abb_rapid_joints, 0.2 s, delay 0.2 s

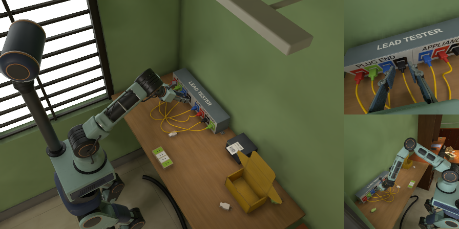R joints 4 57 38 107 50 -49 128, 667 197 67, 76 -3 -65, -4 -100 0, 44. Torso joints 361. Base. Camera -63 -806 1378, 35 54 -76, 85 -53 1
MoveAbsJ [4.3,56.6,38.5,106.6,49.9,-48.9,128.2], vmax, fine, tool0;
g_MoveTo 43.7;
Set_torso [360.8];
Set_base [0.0,0.0,0.0];

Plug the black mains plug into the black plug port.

MoveAbsJ [5.8,47.5,41.7,114.3,55.7,-49.2,127.8], vmax, fine, tool0;
